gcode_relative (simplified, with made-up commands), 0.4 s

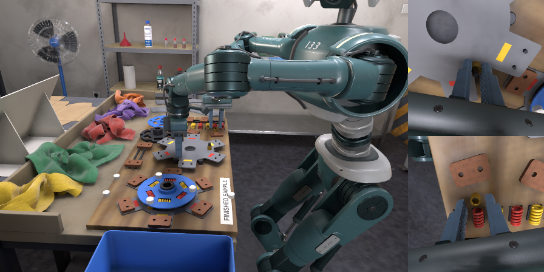R 368 -198 45, 0 0 -100, 98 18 0, 27. L 480 58 49, 1 0 -100, -17 99 0, 14. Base. Camera 366 847 455, 4 -91 -40, -100 -5 2

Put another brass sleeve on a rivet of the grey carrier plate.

T1 G91 G1 X0.0 Y0.0 Z-4.0
T2 G91 G1 X0.0 Y0.0 Z-0.6 A0.0 B0.0 C0.0 S0.0
